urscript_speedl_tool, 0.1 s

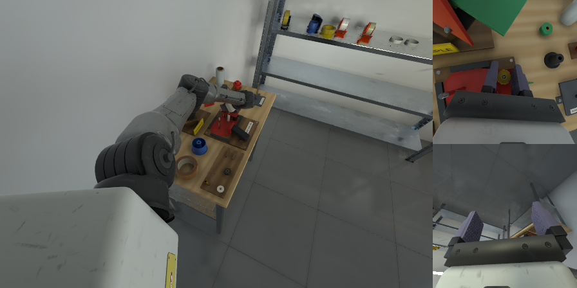R 447 365 -206, 6 99 10, -97 8 -23, 94. L 49 688 756, -53 67 52, 70 0 72, 26. Base. Head 86 54. Camera 788, 0 81 58, 100 0 0

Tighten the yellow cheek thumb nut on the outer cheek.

speedl(in_tool([0.000, 0.000, 0.000, 0.00, 0.00, 0.00]), a=5) # right
rq_move(0) # right
speedl(in_tool([0.002, 0.008, -0.002, -1.45, 0.04, 1.28]), a=5) # left
rq_move(255) # left
set_base([0.000, 0.000, 0.00])
set_head([0.00, 0.00])
